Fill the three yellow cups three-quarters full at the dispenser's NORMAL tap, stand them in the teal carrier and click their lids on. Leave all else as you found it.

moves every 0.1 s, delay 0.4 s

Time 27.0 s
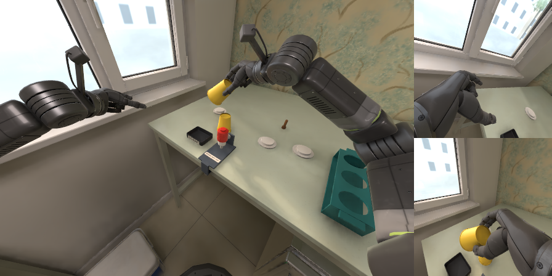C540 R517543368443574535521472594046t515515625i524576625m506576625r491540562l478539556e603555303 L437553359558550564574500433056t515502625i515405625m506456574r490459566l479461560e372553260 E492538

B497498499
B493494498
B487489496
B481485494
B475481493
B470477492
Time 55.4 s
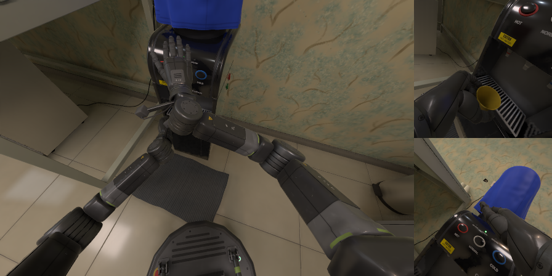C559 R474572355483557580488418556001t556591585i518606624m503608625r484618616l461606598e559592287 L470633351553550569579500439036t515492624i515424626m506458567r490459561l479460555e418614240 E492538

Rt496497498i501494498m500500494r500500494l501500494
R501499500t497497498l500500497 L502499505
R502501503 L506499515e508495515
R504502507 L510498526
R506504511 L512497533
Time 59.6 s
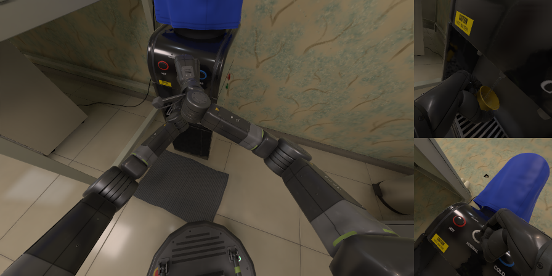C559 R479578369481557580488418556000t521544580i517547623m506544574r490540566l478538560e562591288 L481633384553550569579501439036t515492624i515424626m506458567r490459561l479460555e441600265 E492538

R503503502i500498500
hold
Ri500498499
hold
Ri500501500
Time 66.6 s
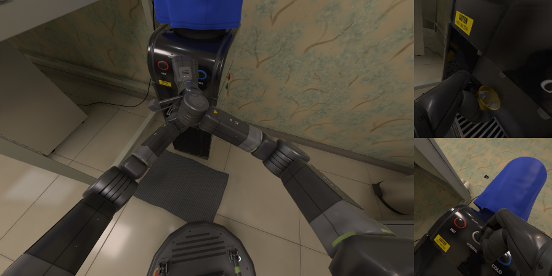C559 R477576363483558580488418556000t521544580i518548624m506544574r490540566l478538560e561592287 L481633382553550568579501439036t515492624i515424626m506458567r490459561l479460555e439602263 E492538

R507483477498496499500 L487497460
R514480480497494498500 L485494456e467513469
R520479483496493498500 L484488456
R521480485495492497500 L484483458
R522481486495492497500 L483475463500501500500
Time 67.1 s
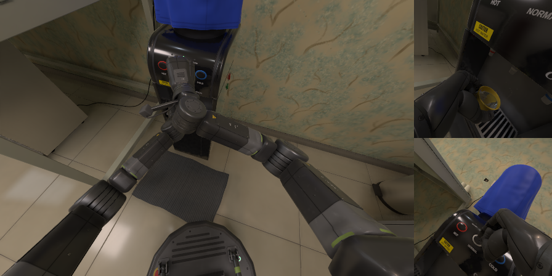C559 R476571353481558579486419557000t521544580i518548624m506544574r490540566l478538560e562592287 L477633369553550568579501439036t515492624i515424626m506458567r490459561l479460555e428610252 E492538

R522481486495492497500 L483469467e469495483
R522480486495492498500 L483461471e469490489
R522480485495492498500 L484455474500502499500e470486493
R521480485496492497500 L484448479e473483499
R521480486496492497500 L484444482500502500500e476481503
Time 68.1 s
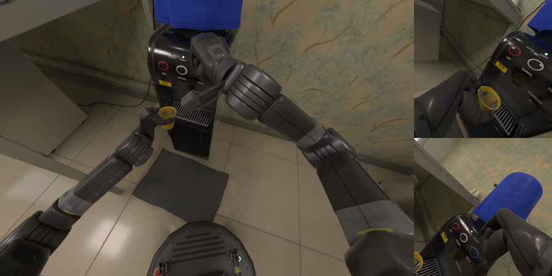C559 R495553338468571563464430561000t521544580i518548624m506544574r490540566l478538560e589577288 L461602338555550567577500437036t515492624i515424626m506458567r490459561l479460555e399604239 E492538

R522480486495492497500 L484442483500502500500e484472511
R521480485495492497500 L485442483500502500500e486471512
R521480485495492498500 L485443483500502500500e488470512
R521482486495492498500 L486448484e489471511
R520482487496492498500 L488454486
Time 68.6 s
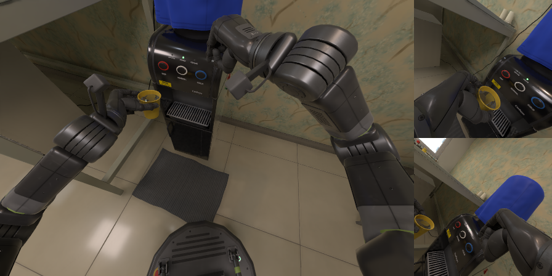C559 R506545331464577552452437561000t521544580i518548624m506544574r490540566l478538560e601567285 L453574329556550566576500435036t515492624i515424626m506458567r490459561l479460555e390591243 E492538

R517484488496493498500 L490461489500501500500
R514487490497494498500 L491468490
R510490493497496498500 L493475493
R507492494 L496482494501501500500
R504496496499499499500 L498490497
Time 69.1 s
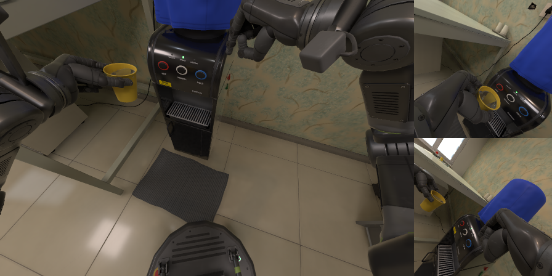C559 R516536325461582541442443558000t521544580i518548624m506544574r490540566l478538560e610560281 L446550322558550565575500433036t515492624i515424626m506458567r490459561l479460555e385578248 E492538

R502498498 L499495498
hold
hold
hold
hold
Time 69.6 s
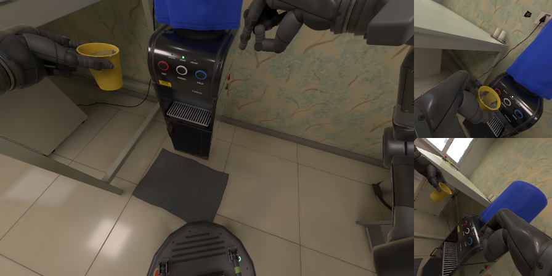C559 R520533322461585536438447557000t521544580i518548624m506544574r490540566l478538560e611557279 L444541319559550564574500432036t515492624i515424626m506458567r490459561l479460555e384574250 E492538

R500495498e501497498 L500495498
R500489497e500492497 L500489498e505495500
R500483497501500501500e499487495 L500482497e508492499
R500480497e498484493 L501479497501500500500e510489496
R500475498501500500500e497479492 L500474498e510483494
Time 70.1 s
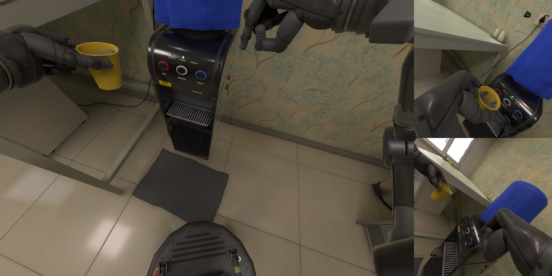C559 R520533322461585536437447557000t521544580i518548624m506544574r490540566l478538560e611557279 L444541319559550564574500432036t515492624i515424626m506458567r490459561l479460555e384573250 E492538

R500471497e495475493 L500471498e511480495
R500472498e495476493 L500471498e511479495
R500473499e496475492 L500473499e510478494
R500476500e498476491 L500476499e508479492
R500476499e498477491 L500477499e507479492
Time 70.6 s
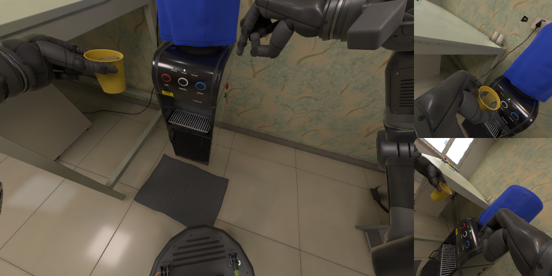C556 R519534328460584537438446556000t521544580i518548624m506544574r490540566l478538560e609559283 L443542325558549565574501432036t515492624i515424626m506458567r490459561l479460555e388578255 E492538

R500478499e498479491 L500478499e506480491
R500478499e498478492 L500477499e507479492
R500478499e498478492 L500478499e507480492
R500477499e498477493 L500477499e507480494
R500478500e498478493 L500477500e507480494
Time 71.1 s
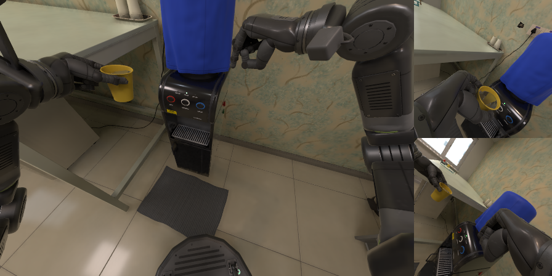C551 R517538338460584537437446556000t521544580i518548624m506544574r490540566l478538560e606563289 L441546335558549565574501433036t515492624i515424626m506458567r490459561l479460555e390583261 E492538

R500477500e497477494 L500476500e507479495
R500478500e497478494 L500477499e506479494
R500478499e498479494 L500479499e506480494
R500478499e498478494 L500478499e507480495
R500478499e497478495 L500478500e507480496
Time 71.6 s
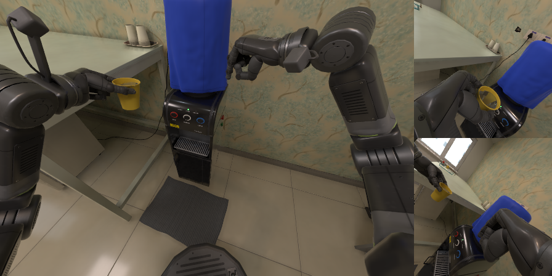C547 R516542346460584537437446556000t521544580i518548624m506544574r490540566l478538560e604566294 L440550343558549565574501433036t515492624i515424626m506458567r490459561l479460555e392588266 E492538

R500479500e497479495 L500478499e506480496
R500479500e497479495 L500478499e507480496
R500477500e497478496 L499477499e507480497
R500478499500500500500e497478496 L499478500e507480498
R500479499e497480497 L500479499e507481498
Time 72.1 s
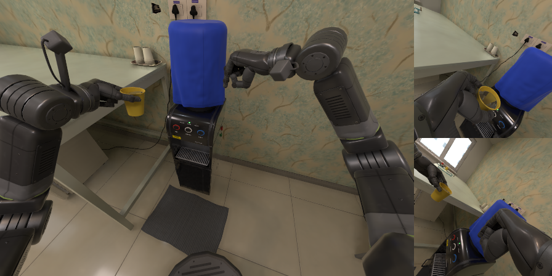C544 R515545353460584537437446556000t521544580i518548624m506544574r490540566l478538560e602569299 L439552350558549565574501433036t515492624i515424626m506458567r490459561l479460555e394591270 E492538

R500480499e497481497 L500480499499500500500e508482498
R500479500e497480497 L500479500e509482498
R500480500499500500500e498479496 L500480500e509482498
R500482499e498481496 L500482499e509485496
R500486499e498486497 L500486499e509489497
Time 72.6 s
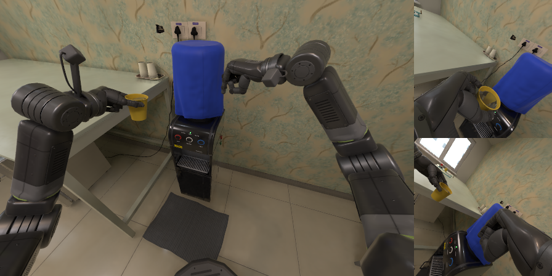C542 R514547359460584536437446556000t521544580i518548624m506544574r490540566l478538560e600571302 L438554356558549565574501433036t515492624i515424626m506458567r490459561l479460555e397594273 E492538

R499492499 L499491499e509495499
Le507501502
L500498499
R500498499
hold
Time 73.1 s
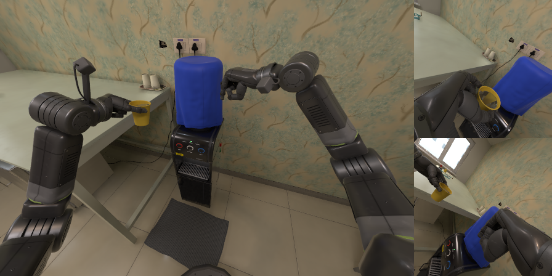C540 R514550363460585536437447557000t521544580i518548624m506544574r490540566l478538560e599574304 L438558360558550564574500433036t515492624i515424626m506458567r490459561l479460555e401600276 E492538

hold
hold
Rt500501501i499502501m500500501
Rt500501511i499514504m500500509
Rt498488534i501528505m499509530
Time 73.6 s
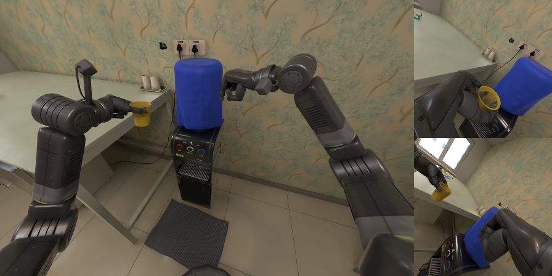C540 R513550363460585536437447557000t521544580i518548624m506544574r490540566l478538560e599575304 L437558360558550564574500433036t515492624i515424626m506458567r490459561l479460555e402600276 E492538

Rt495461543i505548501m499537547l501501500
Rt495449532i504540498m500559541
Rt497457512i505526497m501546522
Rt499475498i504515496m501528503
Rt499489497m501513499
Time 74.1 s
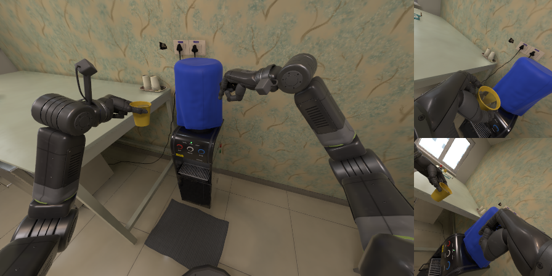C540 R513550363460585536437447557000t520541602i517567629m505546593r490540566l478538560e599575304 L438558360558550564574500433036t515492624i515424626m506458567r490459561l479460555e402600276 E492538

Ri501506498
hold
Rt500499500m500501500
hold
B500501500
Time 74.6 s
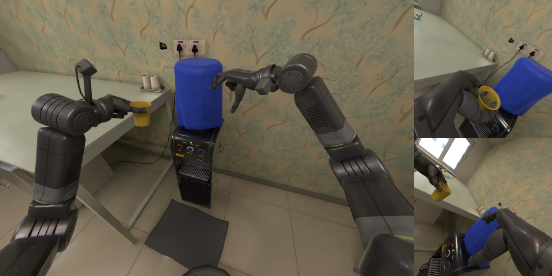C540 R513550363460585536437447557096t515489623i524603625m506604625r490540566l478539560e599574304 L438558360558550564574500433036t515492624i515424626m506458567r490459561l479460555e402600276 E492538

B501505499
B501509498
B502514498
B503519497
B504525496
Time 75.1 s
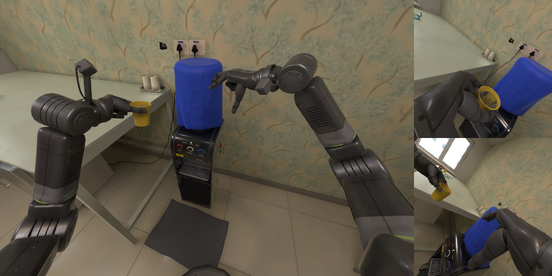C540 R513550363460585536437447557096t515487623i523604625m506606625r490540566l478539560e598574304 L437558360558550564574500433036t515492624i515424626m506458567r490459561l479460555e401600276 E492538

B505529495
B505533495
B506537494
B507542493
B508545492
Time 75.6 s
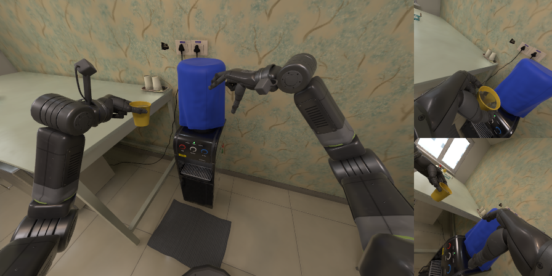C540 R513550363460585536437447557096t515487623i523604625m506606625r490540566l478539560e596574304 L437558360558550564574500433036t515492624i515424626m506458567r490459561l479460555e399600276 E492538

B508548492
B508552491
B509556491
B510560490
B510562489
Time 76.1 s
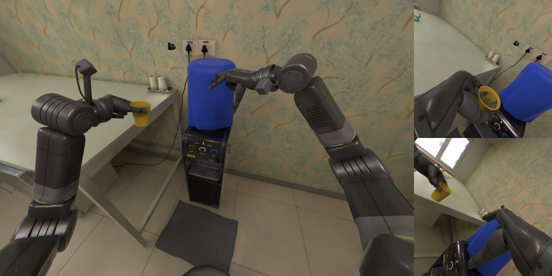C540 R513550363460585536437447557096t515487623i523604625m506606625r490540566l478539560e596574304 L437558360558550564574500433036t515492624i515424626m506458567r490459561l479460555e399600277 E492538

B511564489
B511567489
L499499499 B511569489
B511570488
B512572488
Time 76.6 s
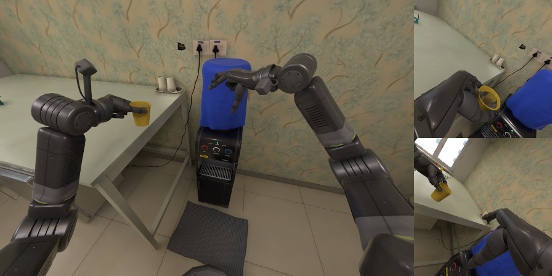C540 R513550363460585536437447557096t515487623i523604625m506606625r490540566l478539560e595574304 L437558360558550564574500433036t515492624i515424626m506458567r490459561l479460555e398600277 E492538

B512572488
B513574487
B513574487
B512574487
B512573488
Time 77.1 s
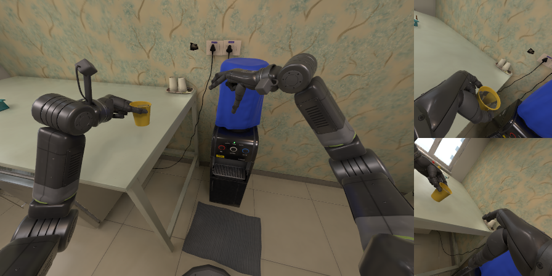C540 R513550363460585536437447557096t515487623i523604625m506606625r490540566l478539560e595574304 L437558360558550564574500433036t515492624i515424626m506458567r490459561l479460555e398600277 E492538

B512574488
B512572488
B512572488
B512569488
B512568489
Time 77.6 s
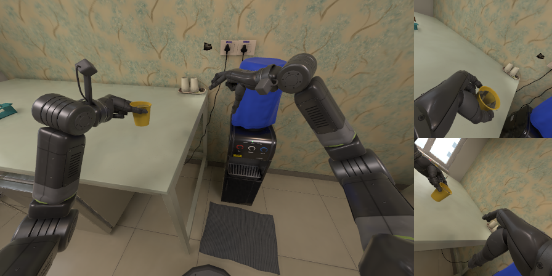C540 R513550363460585536437447557096t515487623i523604625m506606625r490540566l478539560e595574304 L438558360558550564574500433036t515492624i515424626m506458567r490459561l479460555e398600277 E492538

B511566489
B510563489
B510560489
B509558490
B509556491
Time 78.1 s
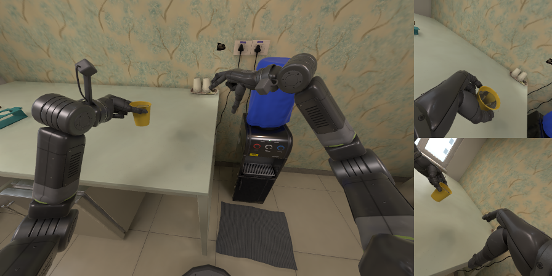C540 R513550363461585536437447557096t515487623i523604625m506606625r490540566l478539560e596574304 L438558360558550564574500433036t515492624i515424626m506458567r490459561l479460555e399600277 E492538

B508552492
B508548492
B507544493
B507540493
B506535494
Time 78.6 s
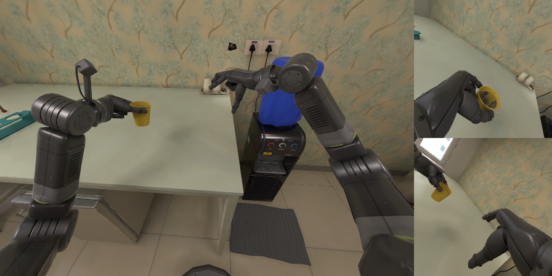C540 R513550363461585536437447557096t515487623i523604625m506606625r490540566l478539560e596574304 L438558360558550564574500433036t515492624i515424626m506458567r490459561l479460555e399600277 E492538

B505531494
B504527495
B504522496
B503518497
B502513498
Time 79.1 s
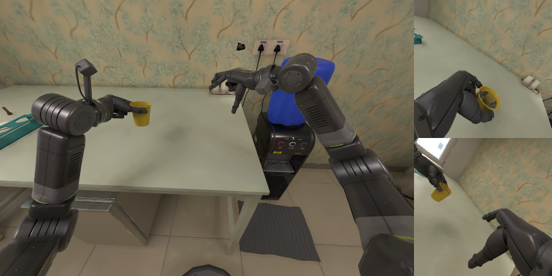C540 R514550363461585536437447557096t515487623i523604625m506606625r490540566l478539560e598574304 L438558360558550564574500433036t515492624i515424626m506458567r490459561l479460555e401600276 E492538

B501508499
B501504500
B500504499
B500509498
B500516497
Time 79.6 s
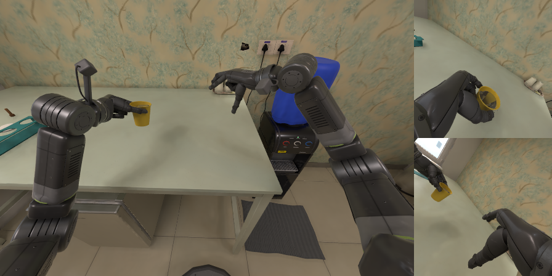C540 R514550363461585536437447557096t515487623i523604625m506606625r490540566l478539560e599574304 L438558360558550564574500433036t515492624i515424626m506458567r490459561l479460555e402600276 E492538

B501523497
B502529496
B502536495
B502542493
B502547492
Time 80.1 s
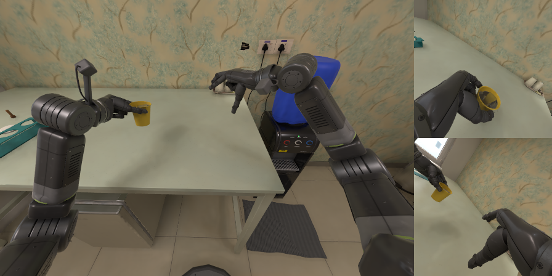C540 R513550363460585536437447557096t515487623i523604625m506606625r490540566l478539560e596574304 L437558360558550564574501433036t515492624i515424626m506458567r490459561l479460555e399600276 E492538

B503551491
B503556491
B503561491
B503564490
B503566489
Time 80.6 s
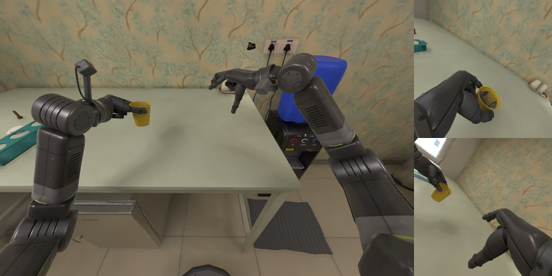C540 R513550363460585536437447557096t515487623i523604625m506606625r490540566l478539560e596574303 L437558360558550564574500433036t515492624i515424626m506458567r490459561l479460555e399600276 E492538

B504568489
B504570489
B504570489
B504571488
B504571488
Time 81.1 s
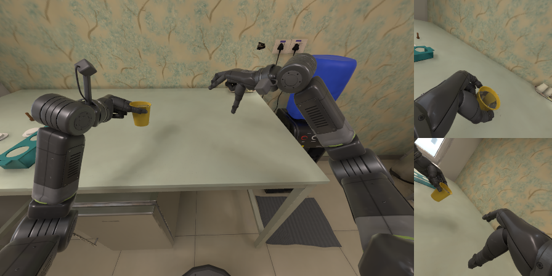C540 R513550363460585536437447557096t515487623i523604625m506606625r490540566l478539560e595574303 L437558360558550564574500433036t515492624i515424626m506458567r490459561l479460555e398600276 E492538

B503570489
B503568490
B503567490
B504563489
B503559490
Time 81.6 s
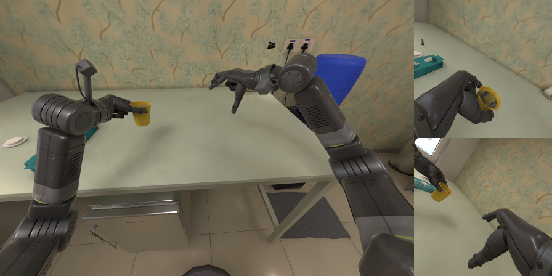C540 R513550363461585536437447557096t515487623i523604625m506606625r490540566l478539560e596574303 L438558360558550564574500433036t515492624i515424626m506458567r490459561l479460555e399600276 E492538

B503556491
R502499499 B502551492
B502545493
B502540494
B502534495
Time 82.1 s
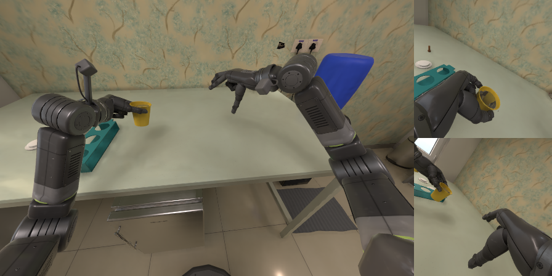C540 R513550363461585536437447557096t515487623i523604625m506606625r490540566l478539560e596574303 L438558360558550564574500433036t515492624i515424626m506458567r490459561l479460555e400600276 E492538

B502528495
B501521496
B501514498
B500508499
hold
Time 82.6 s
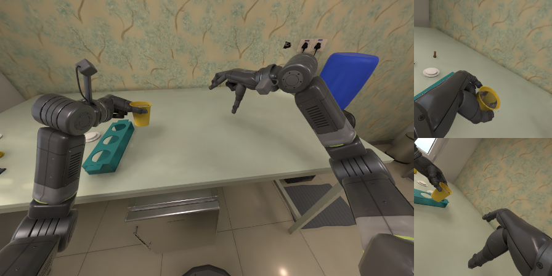C540 R514550363461585536437447557096t515487623i523604625m506606625r490540566l478539560e598574304 L438558360558550564574500433036t515492624i515424626m506458567r490459561l479460555e401600276 E492538

hold
hold
hold
hold
hold
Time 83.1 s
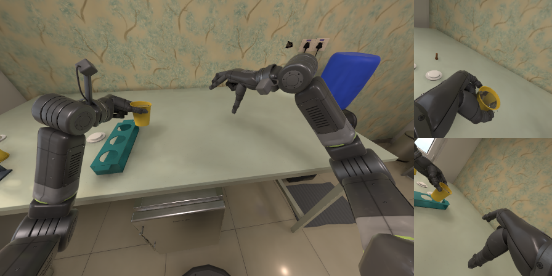C540 R514550363461585536437447557096t515487623i523604625m506606625r490540566l478539560e599574304 L438558360558550564574500433036t515492624i515424626m506458567r490459561l479460555e402600276 E492538

hold
hold
hold
hold
hold
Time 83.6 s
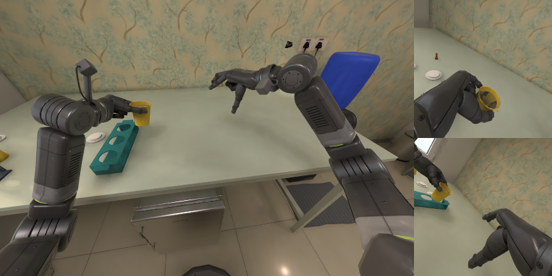C540 R513550363461585536437447557096t515487623i523604625m506606625r490540566l478539560e599574304 L437558360558550564574500433036t515492624i515424626m506458567r490459561l479460555e402600276 E492538

hold
hold
hold
hold
hold
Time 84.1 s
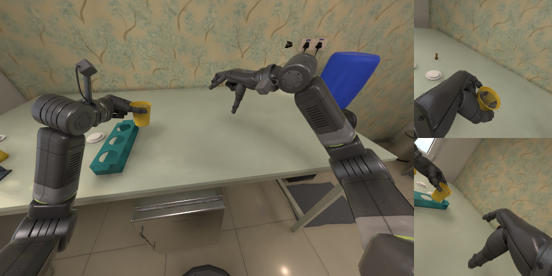C540 R513550363460585536437447557096t515487623i523604625m506606625r490540566l478539560e599574304 L437558360558550564574500433036t515492624i515424626m506458567r490459561l479460555e402600276 E492538

hold
hold
hold
hold
hold
